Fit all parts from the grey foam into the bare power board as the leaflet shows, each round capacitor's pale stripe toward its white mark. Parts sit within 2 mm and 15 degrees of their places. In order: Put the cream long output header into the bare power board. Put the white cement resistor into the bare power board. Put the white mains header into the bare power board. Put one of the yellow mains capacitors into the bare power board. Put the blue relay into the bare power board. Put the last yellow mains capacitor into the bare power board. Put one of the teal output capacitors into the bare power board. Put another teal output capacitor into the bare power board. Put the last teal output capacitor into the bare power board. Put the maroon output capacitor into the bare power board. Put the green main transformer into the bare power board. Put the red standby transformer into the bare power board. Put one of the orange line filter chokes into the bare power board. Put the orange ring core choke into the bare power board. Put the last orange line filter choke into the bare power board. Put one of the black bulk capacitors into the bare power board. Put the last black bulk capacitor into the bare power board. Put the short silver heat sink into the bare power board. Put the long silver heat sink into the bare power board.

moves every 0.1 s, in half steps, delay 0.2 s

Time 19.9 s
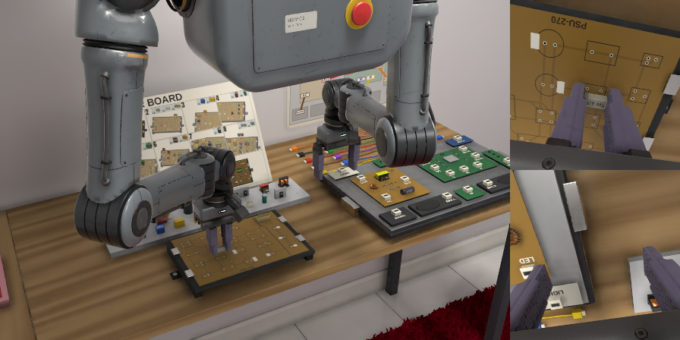C529 R544688589500600500411500454094e565622502 L474701522499600501411500455023e443620441

L500508500
L500504500
L500504500
L500504500
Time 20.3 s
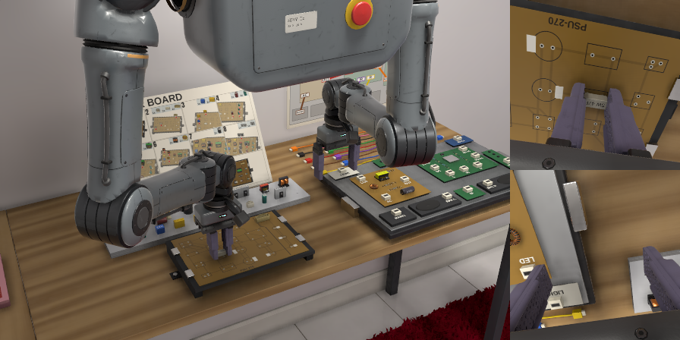C529 R544688589500600500411500454094e565622502 L474703522499600501411500455023e443620441

L500502498
Le496500500
hold
L498502500
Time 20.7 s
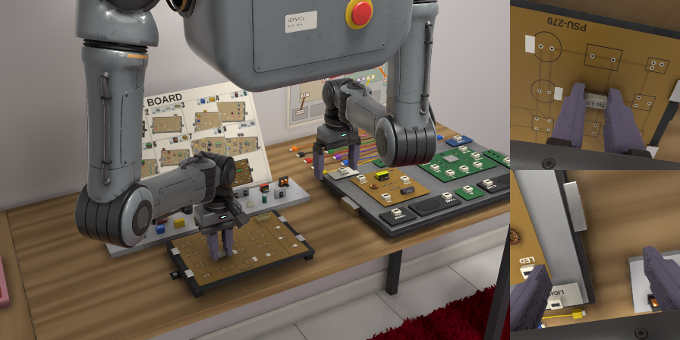C529 R544688589500600500411500454094e565622502 L474703522499600501411500455023e443620441

L500502502
hold
L500500500
L500502498
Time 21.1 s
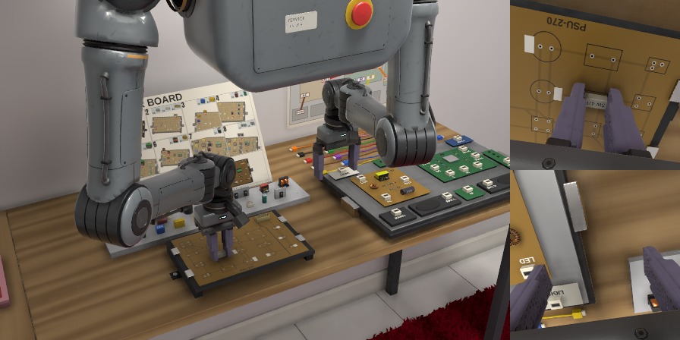C529 R544688589500600500411500454094e565622502 L474703522499600501411500455023e442621442

L500504498
L500506500
hold
hold
L500502500500500500517
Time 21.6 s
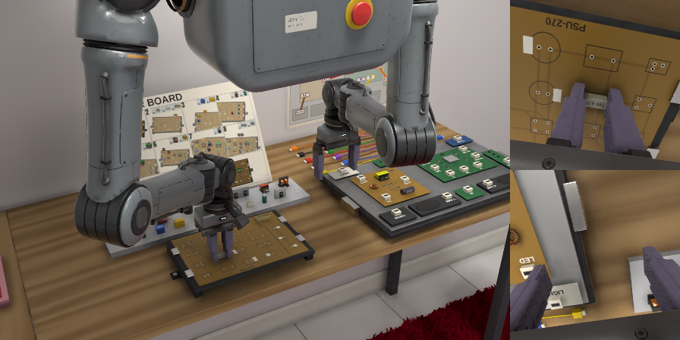C529 R544688589500600500411500454094e565622502 L473704522500600501411500455023e442621442

hold
hold
hold
hold
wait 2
